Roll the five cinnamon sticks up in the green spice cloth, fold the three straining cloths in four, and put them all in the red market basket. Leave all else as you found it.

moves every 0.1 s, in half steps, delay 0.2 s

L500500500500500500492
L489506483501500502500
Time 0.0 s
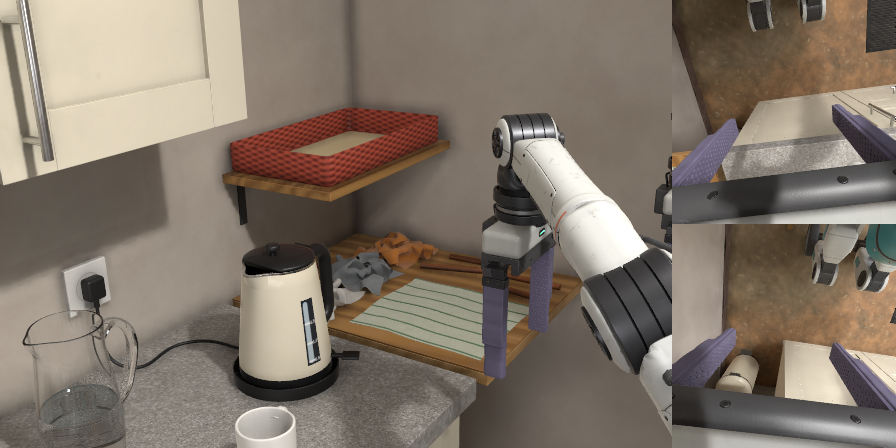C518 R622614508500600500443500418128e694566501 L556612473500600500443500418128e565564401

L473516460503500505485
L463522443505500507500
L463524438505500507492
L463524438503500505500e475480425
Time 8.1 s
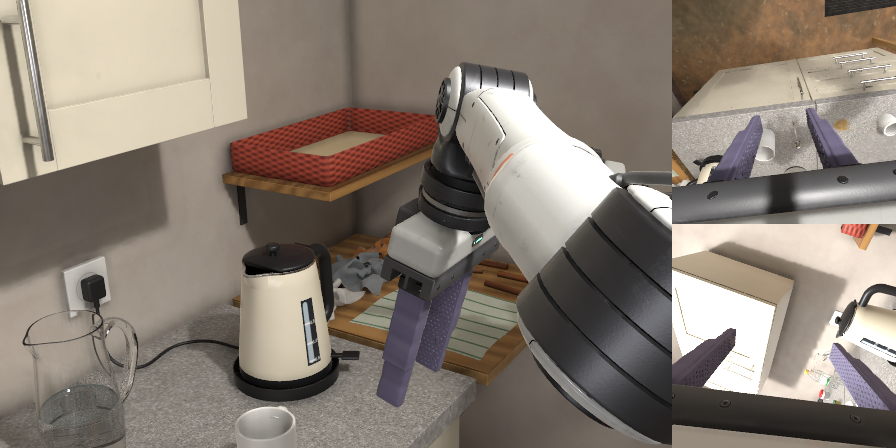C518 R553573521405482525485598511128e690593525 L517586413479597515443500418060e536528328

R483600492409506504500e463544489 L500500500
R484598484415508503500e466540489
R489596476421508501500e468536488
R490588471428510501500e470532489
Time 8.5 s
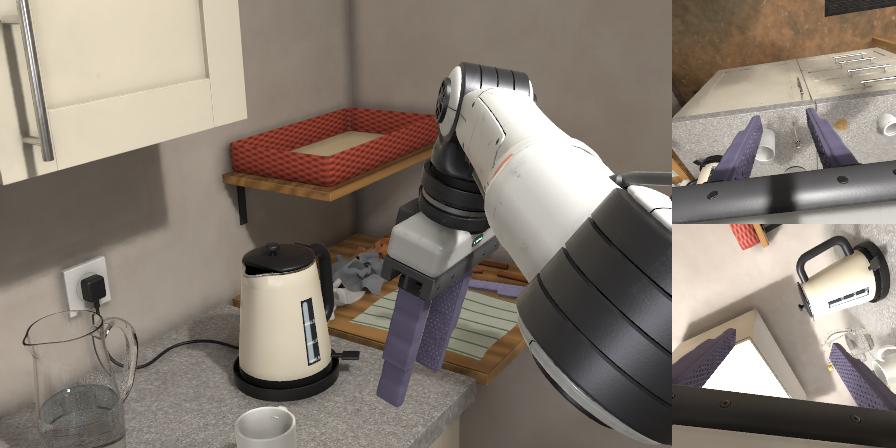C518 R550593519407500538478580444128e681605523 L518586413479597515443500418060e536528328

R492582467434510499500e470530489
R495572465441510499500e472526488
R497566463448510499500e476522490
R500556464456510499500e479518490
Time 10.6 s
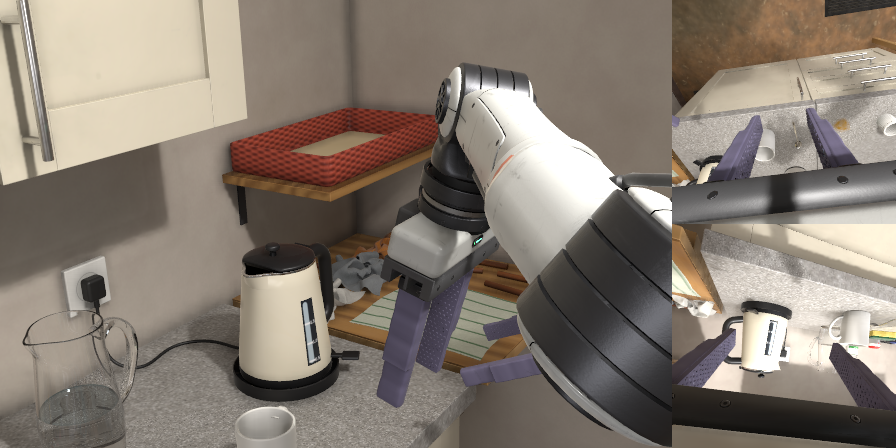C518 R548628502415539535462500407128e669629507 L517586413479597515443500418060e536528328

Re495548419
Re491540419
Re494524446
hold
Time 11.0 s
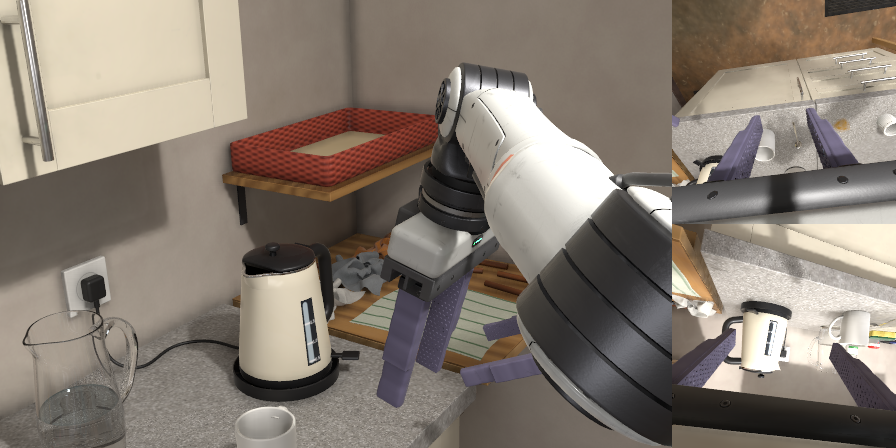C518 R548628502415539535462500407128e669640491 L517586413479597515443500418060e536528328

hold
hold
hold
B500500495
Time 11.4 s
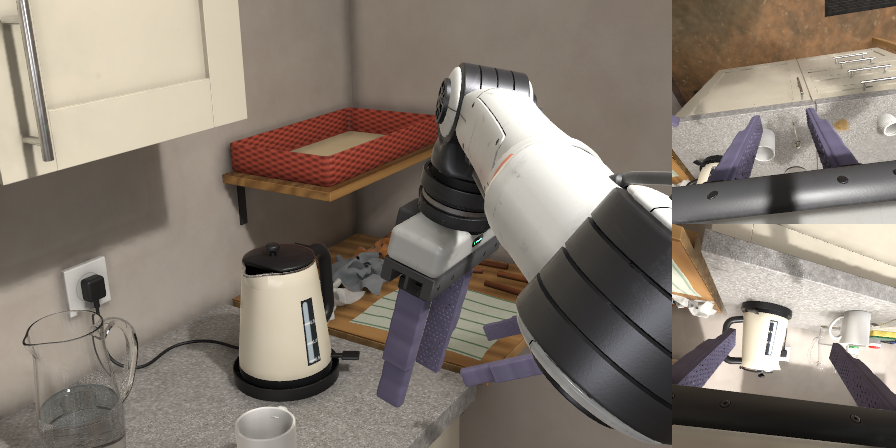C518 R548628502415539535462500408128e668643484 L518586413479597515443500418060e536528328

R500500500 B500500486
B500500477
R501500502 B500500469
L501500502 B500500461
B500500453
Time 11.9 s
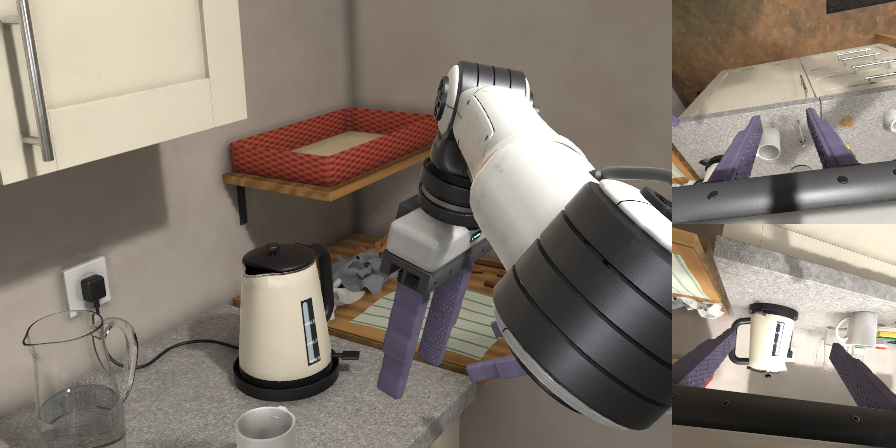C518 R552628505416539538458500409128e671643483 L518586417480597516440501420060e533528332

R501500502 B500500446
B500500439
L499500503 B500500434
R503500501 B500500429
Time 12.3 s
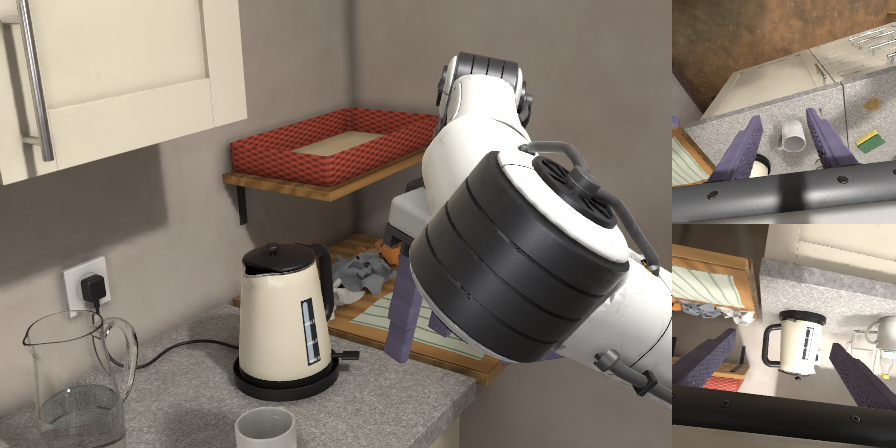C518 R568628517423539550446500416128e683643478 L522586434482597519429500429060e525528348

B500500425
B500500422
B500500421
B500500420
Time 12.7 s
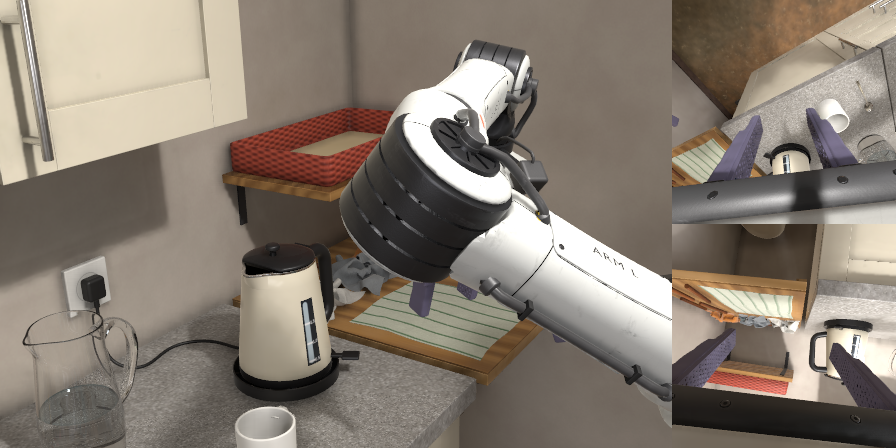C518 R595628529435539565429500430128e699643466 L532586459486597522416500446060e516528374

B500500420
B500500421
B500500424
B500500427
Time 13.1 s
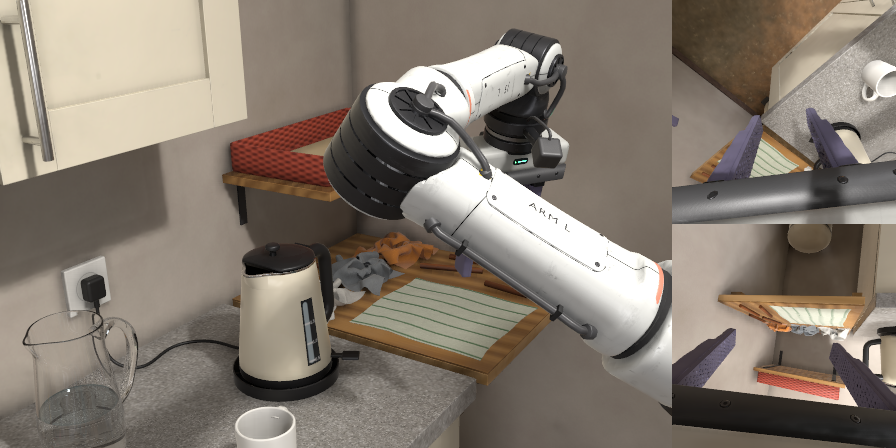C518 R628628536453539579414500449128e714643449 L550586483492597525405500469060e514528405

B500500431
B500500436
B500500442
R498500501 L499500498 B500500448
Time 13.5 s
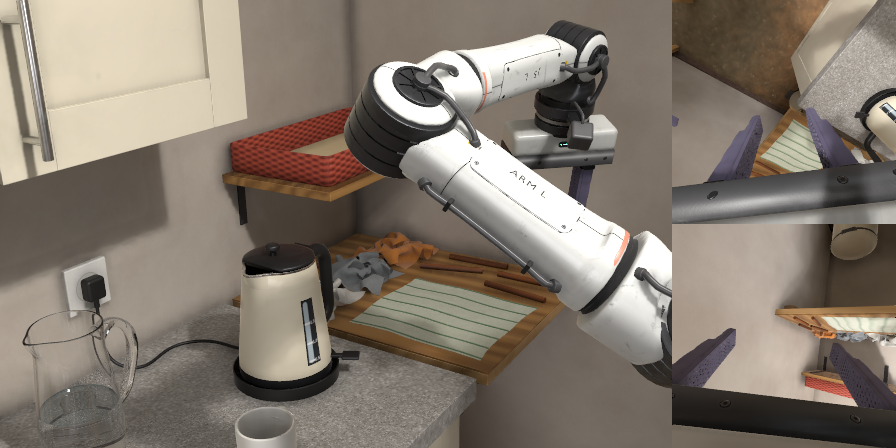C518 R659628534472539588405500470128e723643431 L571586501498597526400500491060e518528433

B500500456
B500500464
B500500472
R497500499 B500500480
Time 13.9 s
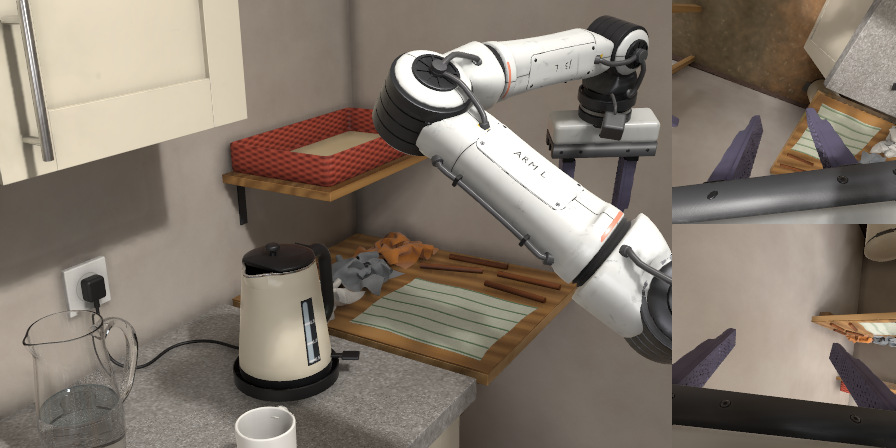C518 R679628530485539591401500484128e727643417 L587586510502597526400500506060e525528452

L497500499 B500500489
R498500501 B504500497
B515500501
R499502503 B530500501
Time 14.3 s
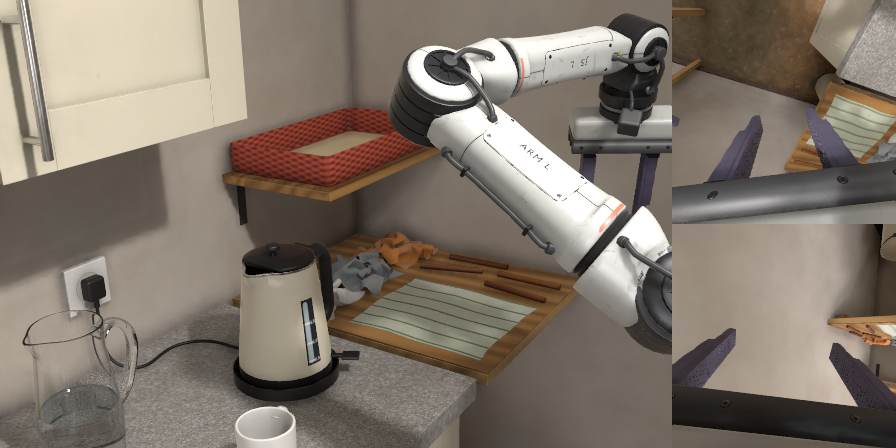C518 R689628526493539592400500492128e727643411 L596586513504597526401500514060e528528459

B543500500
B547500500
B541500501
B527500501
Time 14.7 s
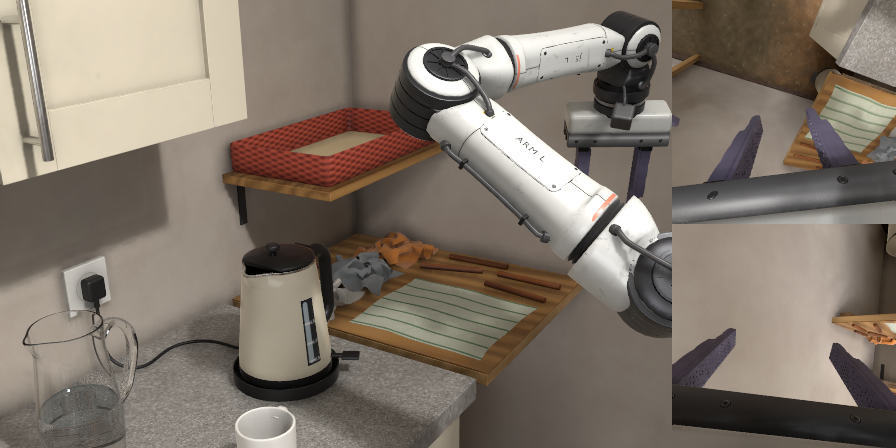C518 R690628538493539592400500492128e729643423 L597586525504596526401500514060e529528470

B511500501
B503500506
B505500515
B511500526
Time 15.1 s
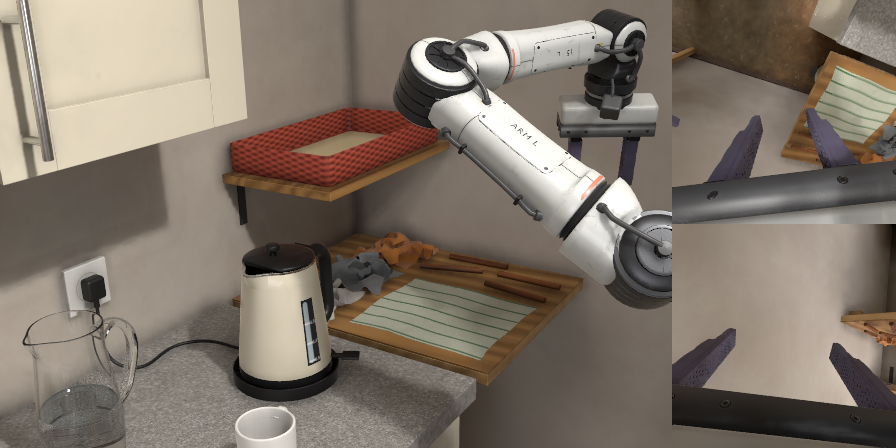C518 R692629552493539592400500492128e730643436 L599586538504597525401500513060e531528483

L498502504 B518501537
B523501546
R496500501 L497500499500498500500 B527501554
B530502561
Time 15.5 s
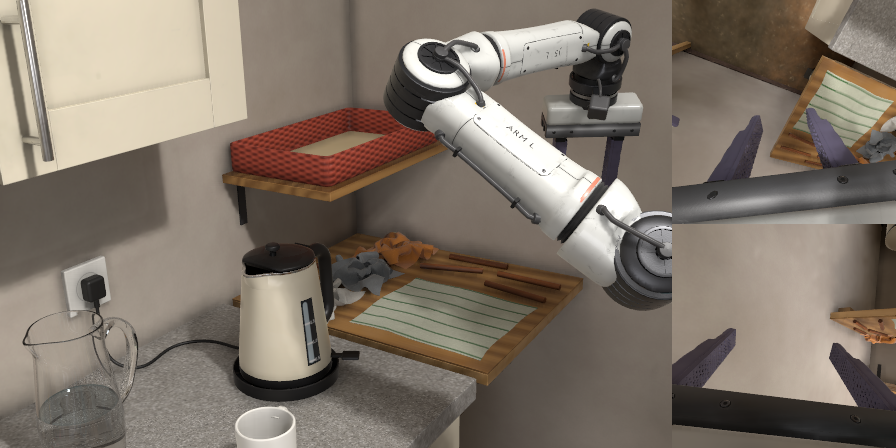C518 R683628559486539591401500484128e730643447 L590586538502597526400500506060e527528478

B533502568
R498500501 B535502572
B537502575
B538503577
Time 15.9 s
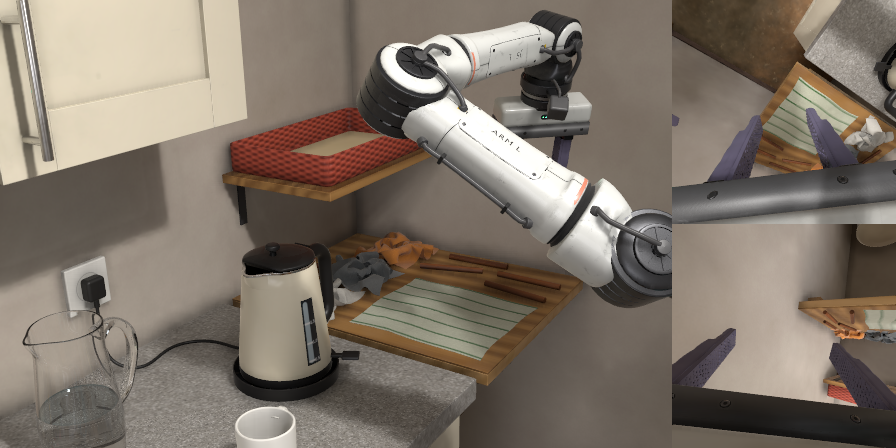C518 R657628577469539587406500467128e724643476 L570586540497597526401500486060e519528469

B538503578
B537503577
L499500498 B536503575
B534502571
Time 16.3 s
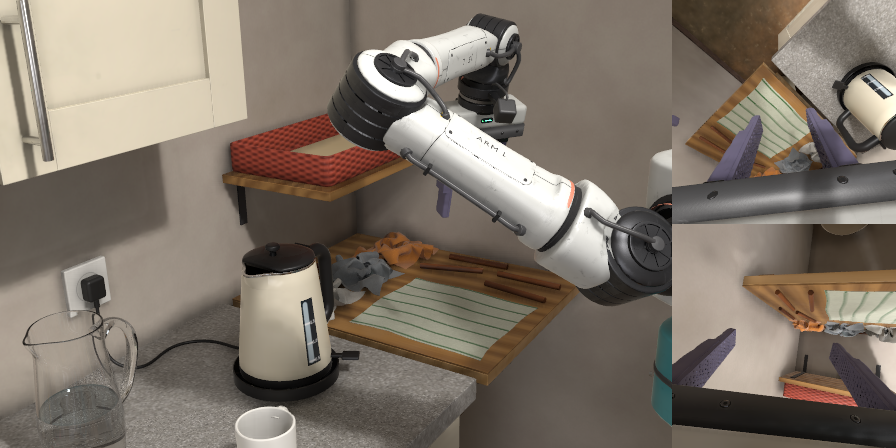C518 R620628593450539577416500445128e709643511 L545586537491597524407500464060e512528456

B532502565
B529502558
B525501551
B520500543
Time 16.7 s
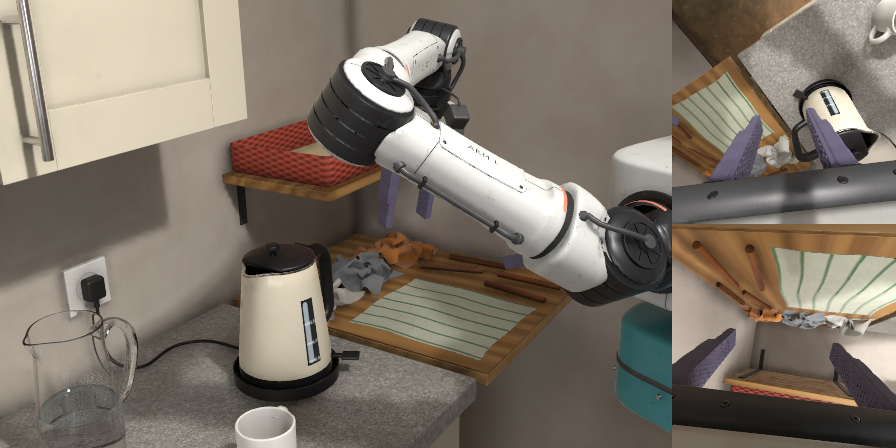C518 R584628600434539564430500428128e689643539 L523586528486597522417501444060e508528442

L503498501 B515500533
B511501523
R503500501 B506501513
R503500501 L501500502
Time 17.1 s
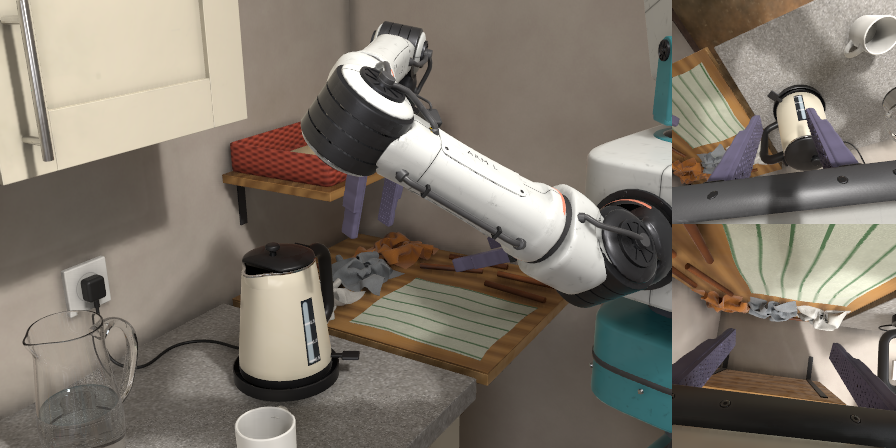C518 R561628600426539555441500420128e673643554 L510586520483597520425501433060e508528434

hold
hold
hold
hold
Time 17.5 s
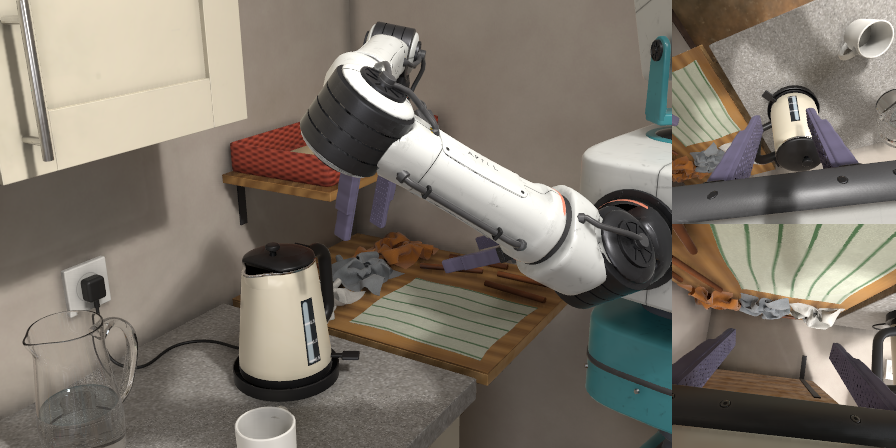C518 R558628599425539553442500418128e671643556 L509586519482597519427500432060e508528432

hold
hold
R521510517490504490482
R544520536483506478463
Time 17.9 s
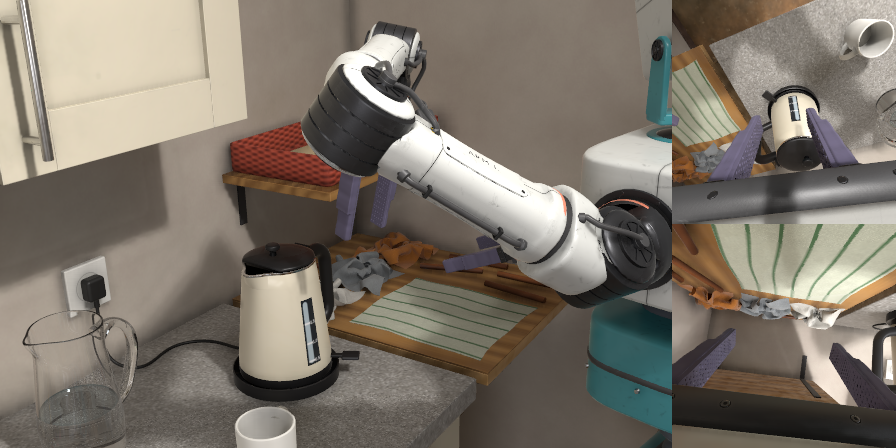C518 R558628599425539553442500418128e671643556 L509586519482597519427500432060e508528432

R551522543480506475500
R551524543480506475460
R550524541480508475474
R548524542480508475475
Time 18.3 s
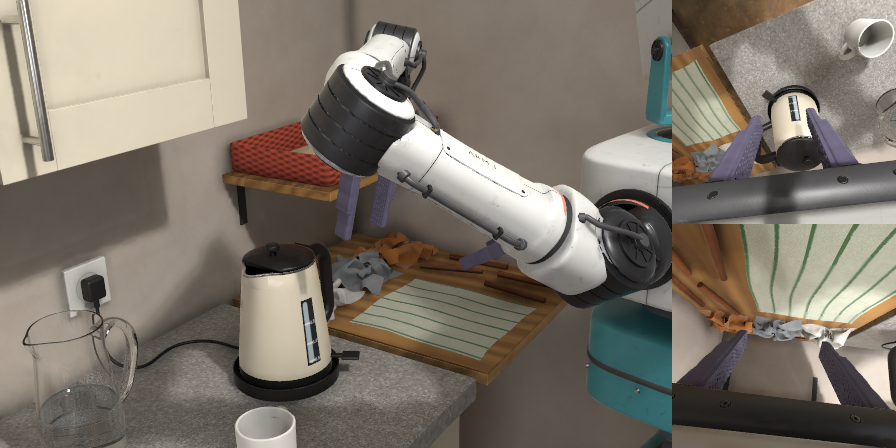C518 R566632607434556550439499421087e670640562 L509586519482597519427500432060e508528432

R549524544480508475500
R550522541480508475482
R550522541480508475500
R546520539481508476500
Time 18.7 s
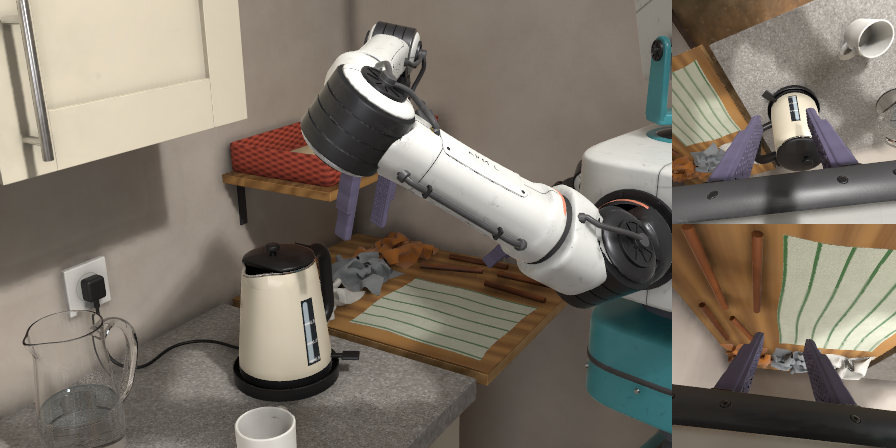C518 R576637615447572544435499424055e669636571 L508586519482597519427500432060e508528432

R529514524488504486500
R510504508
hold
hold
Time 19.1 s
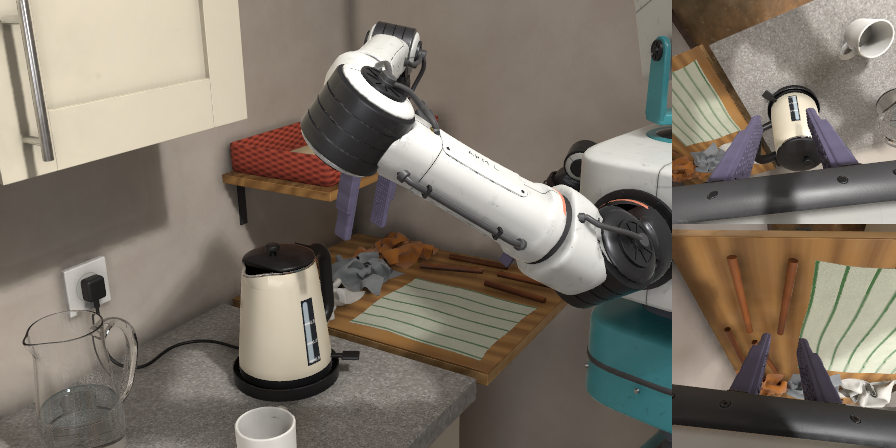C518 R585641622461585536432500427036e667631578 L508586519482597519427500432060e508528432

hold
hold
Re491506494
Re476516483
Re466522472
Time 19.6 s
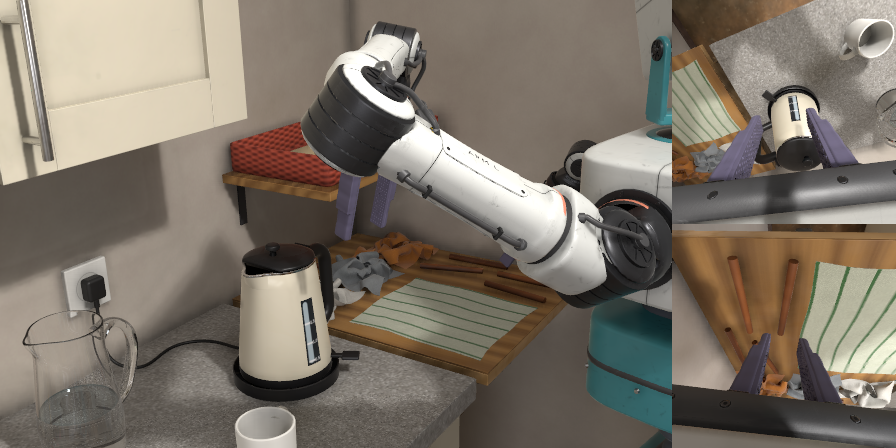C518 R585641622461585536432500427036e667631578 L508586519482597519427500432060e508528432

Re462522470
hold
Re488504493
R501500502
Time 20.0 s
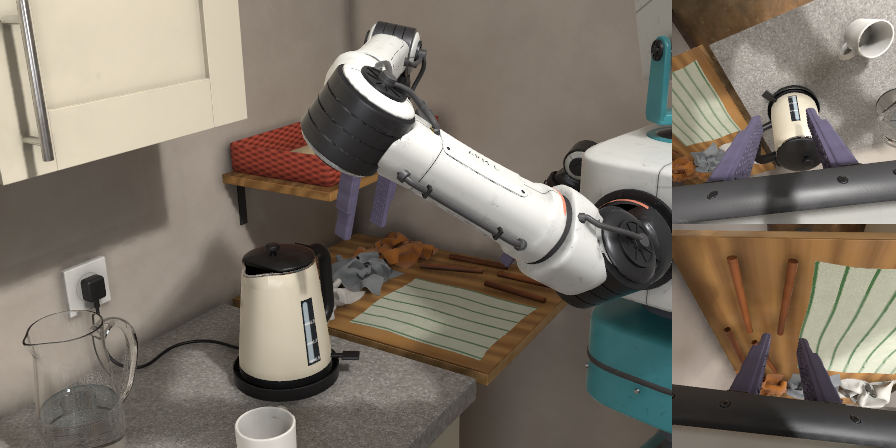C518 R585641622461585536432499427036e660635573 L508586519482597519427500432060e508528432

hold
hold
R501534502
R504566502
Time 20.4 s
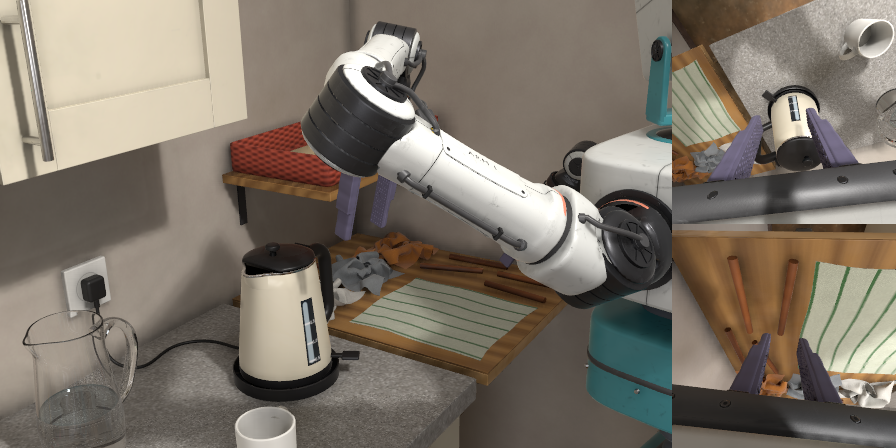C518 R585641622461585536432500427036e659636572 L508586519482597519427500432060e508528432

R504570502499502498500
R504558502
R502542499
R502524499
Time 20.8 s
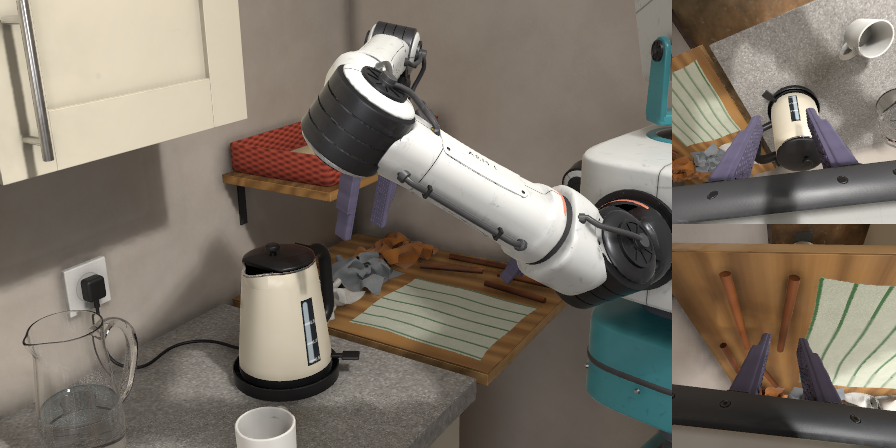C518 R586652623462585536431500428036e664639567 L509586519482597519427500432060e508528432

R500510500
hold
hold
hold
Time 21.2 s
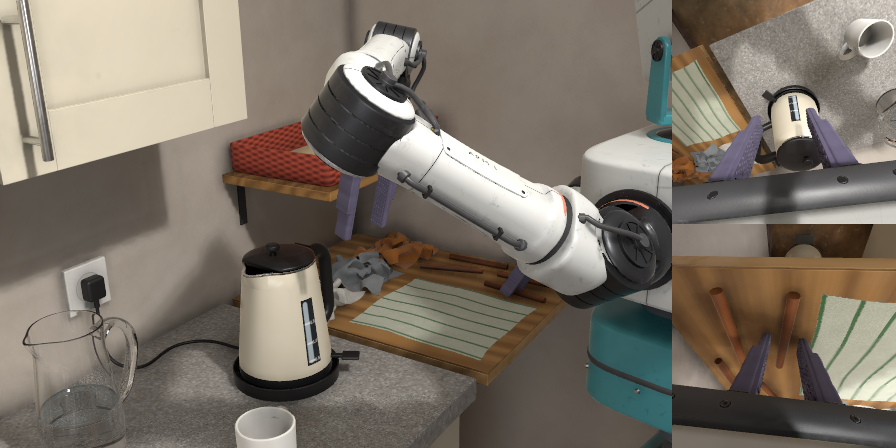C518 R586658623462585536431500428036e666640564 L509586519482597519427500432060e508528432

R500498500500500500497
hold
hold
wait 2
R500500500500500500497
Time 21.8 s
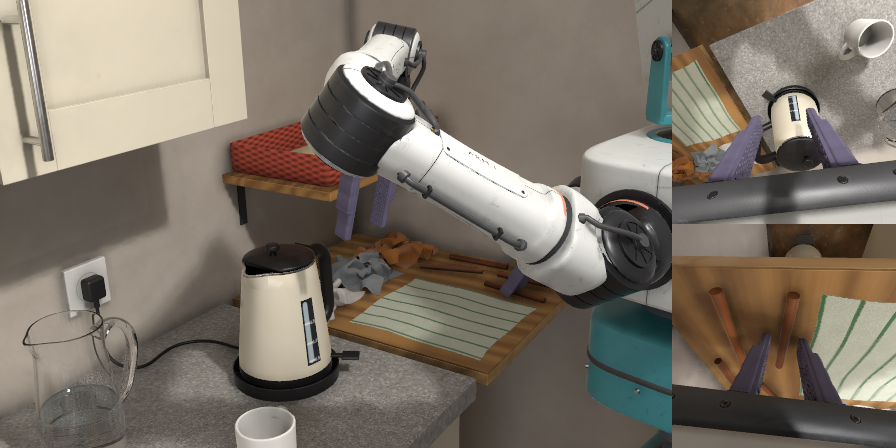C518 R586658623462585536431500428036e666640564 L508586519482597519427500432060e508528432

hold
R500502500500500500497
hold
R500500500500500500497
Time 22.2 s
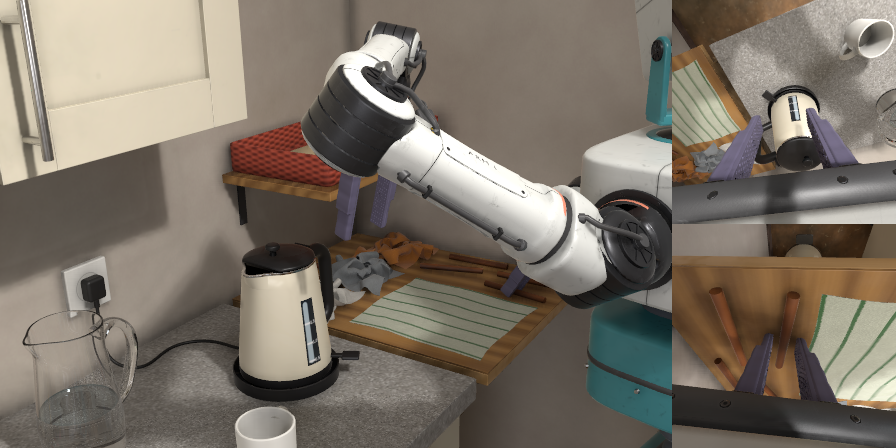C518 R586658623462585536431500428030e666640564 L508586519482597519427500432060e508528432

hold
R500500500500500500497
hold
R500500500500500500497
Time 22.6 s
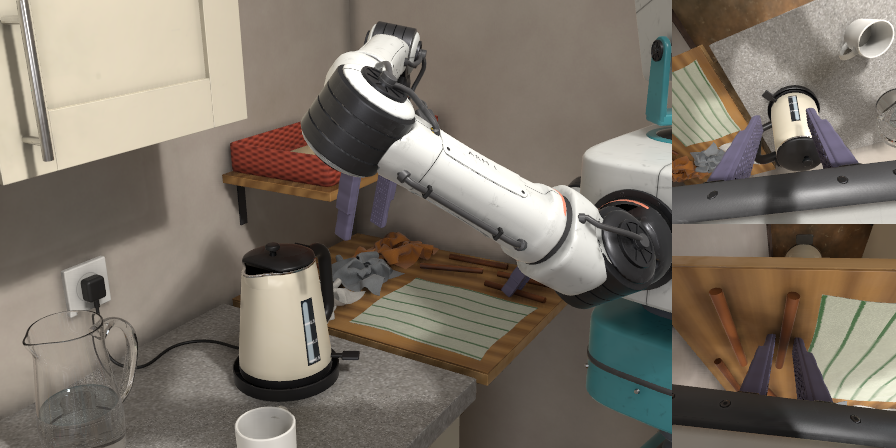C518 R586658623462585536431500428024e666640564 L508586519482597519427500432060e508528432

hold
R500500500500500500497
hold
R500500500500500500497
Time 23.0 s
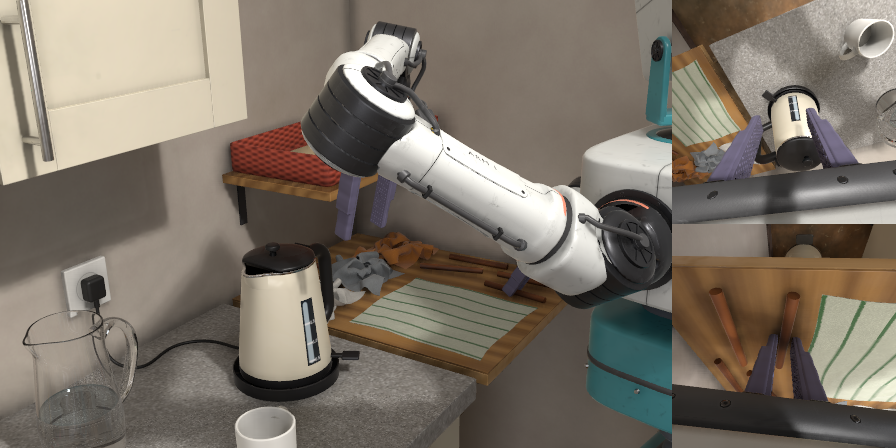C518 R586658623462585536431500428018e666640564 L508586519482597519427500432060e508528432

hold
R500500500500500500497
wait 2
R492478496
R481460486
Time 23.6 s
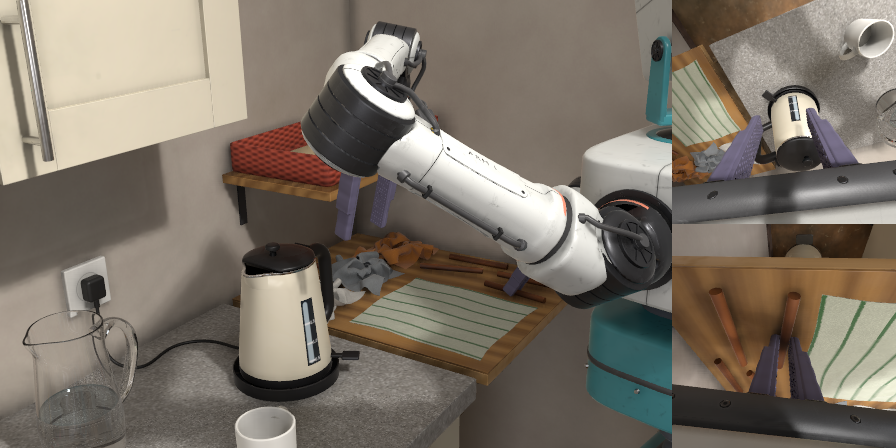C518 R586658623462585536431500428013e666640564 L508586519482597519427500432060e508528432

R466470472500498500500
R452490462500494500500
R441498456500492500500
R435500450500494500500
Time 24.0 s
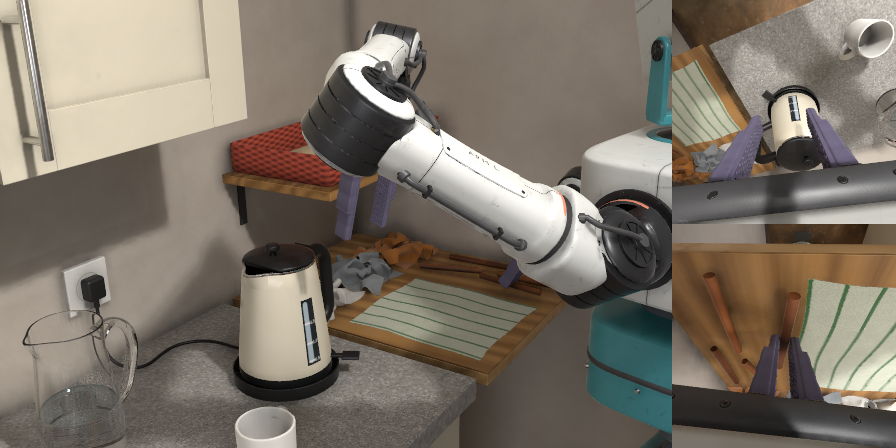C518 R582653620462585536431500427013e661640566 L508586519482597519427500432060e508528432

R432498447500494500500
R429498446500494500500
R429500446500494500500
R432500447500492500500
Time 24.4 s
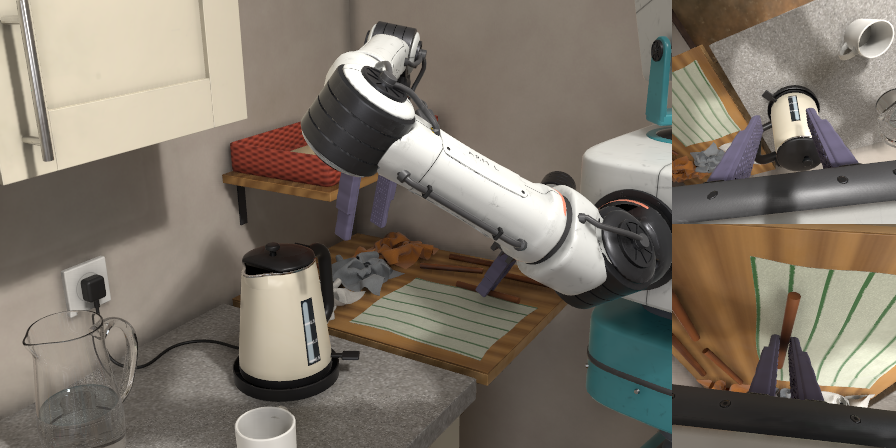C518 R568652609460585534435500424013e651640564 L508586519482597519427500432060e508528432

R437500451500492500500
R443502456499494503500
R456514464
R470528474
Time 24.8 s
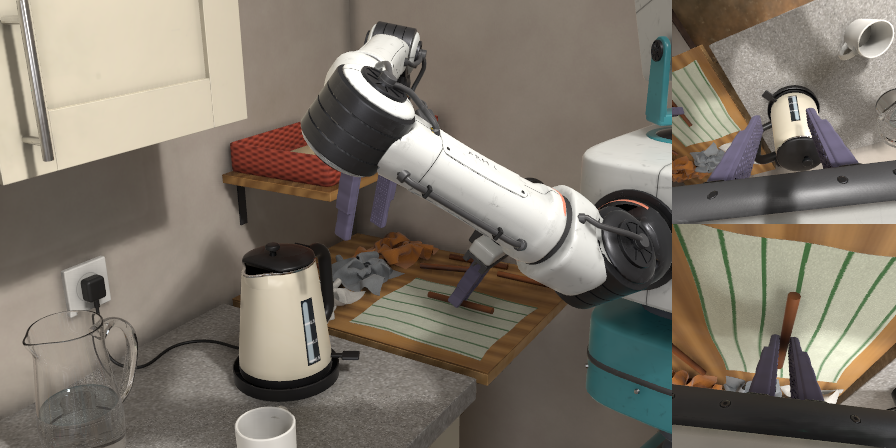C518 R555652599459585533439501421013e640639562 L508586519482597519427500432060e508528432

R485526486
R497516495
R501508502
hold
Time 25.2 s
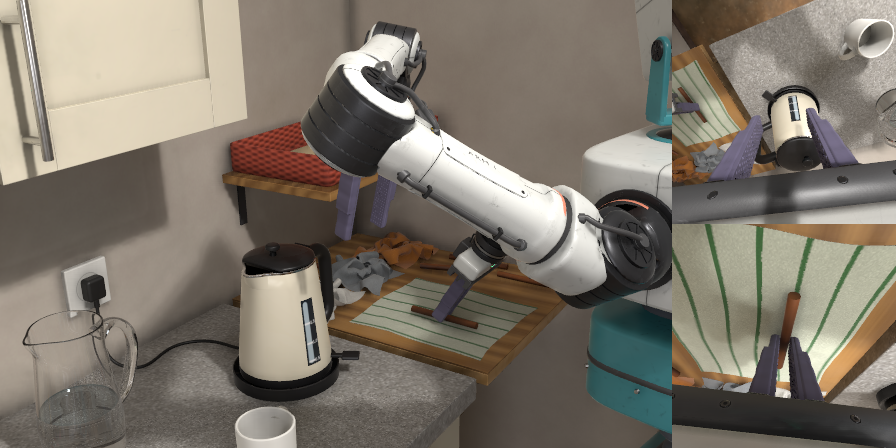C518 R546657592458585532440500420013e637640558 L508586519482597519427500432060e508528432

hold
hold
R500500500500500500511
hold
hold
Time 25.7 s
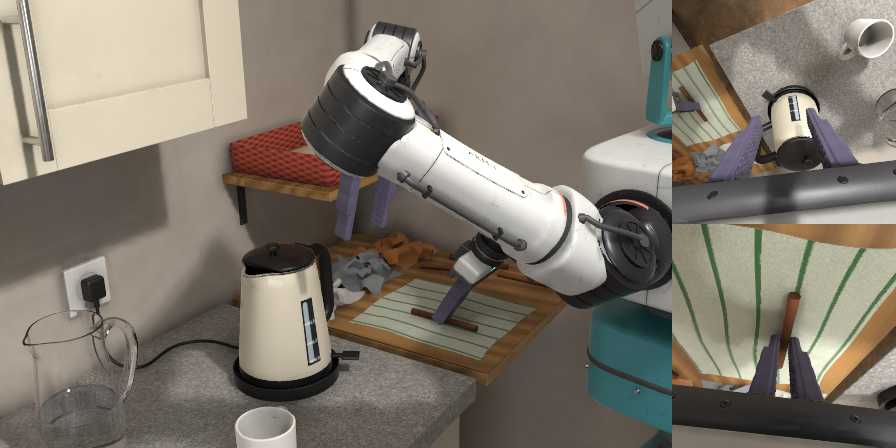C518 R546658592457585532440500420013e638640558 L508586519482597519427500432060e508528432

hold
hold
hold
R501472502
R503450505
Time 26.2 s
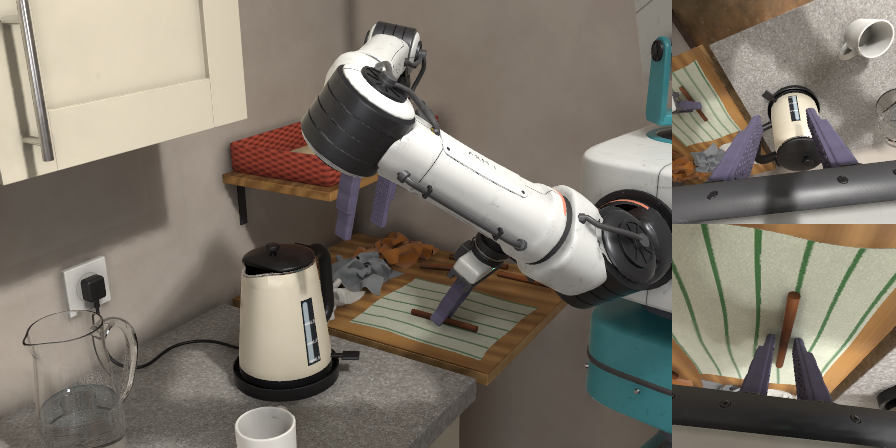C518 R546658592457585532440500420024e638640558 L508586519482597519427500432060e508528432

R517462515
R531488527499500498503
R544500540
R549500544500500500504
